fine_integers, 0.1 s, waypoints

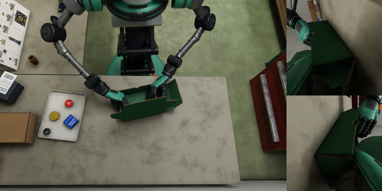R 516 -120 20, 67 10 -74, -13 99 1, 4, tips 16 40 124, 21 59 123, 4 60 124, -12 60 121, -27 62 109. L 485 89 42, 87 8 -49, -10 100 -1, 16, tips 16 -32 124, 24 -64 126, 4 -62 126, -13 -51 117, -28 -61 109. Base. Camera 831 -54 1111, -33 5 -94, 8 100 3
51559,-12044,1951,-1489,24001,758,388,1614,4048,12356,2145,5877,12330,431,5996,12405,-1225,6035,12145,-2746,6159,10934,48527,8947,4155,-1061,20790,513,1640,1592,-3152,12443,2390,-6409,12647,378,-6174,12567,-1306,-5135,11653,-2785,-6111,10935,0,0,0

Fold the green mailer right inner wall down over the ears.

51567,-11839,-433,-1753,23482,1005,17,1904,7160,10733,2023,4925,11983,451,5591,12196,-1194,5685,12042,-2749,6245,10926,48933,9119,2803,-1087,20954,540,2427,1538,-2709,12413,2090,-6810,12547,383,-6596,12532,-1206,-7035,12153,-2798,-6822,10923,29,13,-6
